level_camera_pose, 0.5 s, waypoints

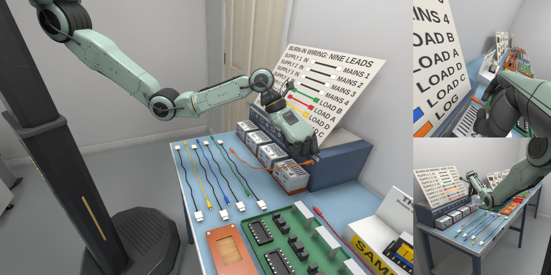R 287 398 529, 23 97 12, 43 0 -90, 9, tips 21 36 128, 23 77 131, 8 52 85, -14 50 74. Base. Camera 547, -2 53 85, 100 4 0
R572599382523597512543500410009t500500500i500500500m500500500r500500500 B500500500

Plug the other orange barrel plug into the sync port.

R560602394519596521572501431009t501500500m500501504r500499506
